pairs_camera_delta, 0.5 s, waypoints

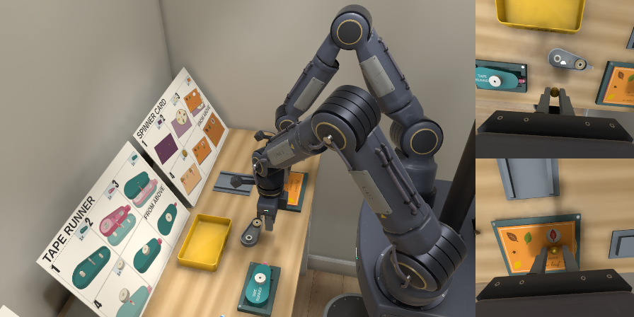R 156 56 1371, 6 77 63, 25 -63 74, 30. L 88 175 1145, 5 77 63, 25 -62 74, 17. Base. Camera 955, -5 -77 -63

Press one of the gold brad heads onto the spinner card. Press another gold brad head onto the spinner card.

R: position x=+23 y=-92 z=+3 rotation rx=+0.2 ry=-0.3 rz=+0.5 grip=+40 | L: position x=+30 y=-56 z=+95 rotation rx=+0.1 ry=+0.5 rz=+0.2 grip=-16 | base forward=+0 left=+0 turn_left=+0.0
